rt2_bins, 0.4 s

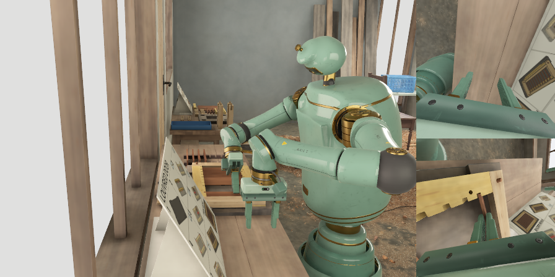R 425 64 45, -1 64 -77, -1 77 64, 5. L 399 362 84, 0 0 -100, 100 1 0, 56. Base. Camera 598 1220 553, -6 -96 -27, -100 6 2

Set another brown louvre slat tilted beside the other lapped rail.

0 128 128 127 128 128 128 255 128 128 128 128 128 128 126 128 128 128
